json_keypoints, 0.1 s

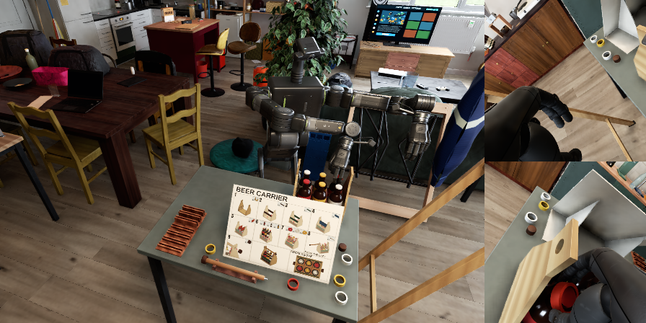R 502 128 181, 1 1 -100, 84 -55 1, 33, tips 16 23 124, 24 69 125, 6 73 125, -10 43 56, -22 42 51. L 512 398 312, 1 0 -100, -94 34 -1, 37, tips 15 -21 124, 24 -73 125, 6 -73 125, -10 -41 66, -21 -38 59. Base. Camera 1476 -379 993, -81 5 -59, 6 100 1
{"right": {"points": [500.5, 126.9, 301.4, 479.8, 142.1, 181.2, 524.4, 113.1, 181.6], "thumb": [15.5, 22.6, 124.0], "index": [23.6, 68.8, 125.3], "middle": [5.8, 72.6, 124.8], "ring": [-10.1, 43.1, 55.7], "little": [-22.1, 41.9, 51.1]}, "left": {"points": [511.6, 398.2, 432.1, 485.6, 408.3, 312.0, 539.2, 388.7, 312.3], "thumb": [15.1, -20.9, 124.2], "index": [23.6, -73.2, 125.3], "middle": [6.3, -72.9, 125.2], "ring": [-9.7, -40.6, 66.0], "little": [-20.9, -38.5, 59.3]}, "base": [0.0, 0.0, 0.000]}

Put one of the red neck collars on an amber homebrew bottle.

{"right": {"points": [499.7, 126.8, 284.9, 485.0, 138.0, 164.8, 517.0, 117.3, 165.0], "thumb": [16.1, 34.9, 121.8], "index": [22.8, 63.8, 124.2], "middle": [5.9, 64.9, 123.3], "ring": [-10.2, 43.4, 55.4], "little": [-21.6, 41.6, 51.1]}, "left": {"points": [511.9, 398.3, 432.1, 485.7, 408.5, 311.9, 539.8, 388.7, 312.2], "thumb": [15.0, -21.1, 124.2], "index": [23.3, -74.0, 125.1], "middle": [6.3, -72.8, 125.3], "ring": [-9.8, -40.6, 66.1], "little": [-20.6, -38.5, 59.4]}, "base": [0.2, -0.1, 0.000]}
